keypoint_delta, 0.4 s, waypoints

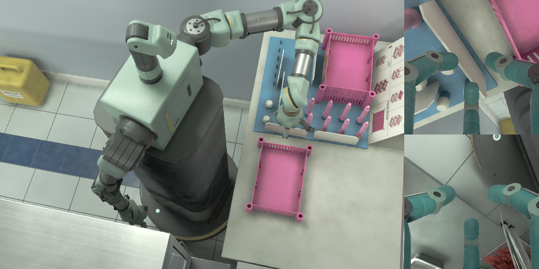R -452 1949 420, 1 100 8, 100 0 -1, 40, tips 0 -28 147, 24 14 147, -24 14 147. L 192 1458 644, 0 100 0, -25 0 -97, 34, tips 0 25 147, 21 -13 146, -21 -13 146. Base. Camera 2428, -8 92 39, 100 8 0

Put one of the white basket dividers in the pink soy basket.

R500500501495499499504499499t500500500m500500500 L506503524498501495500501503t500500500i500500500m500500500 B500500500
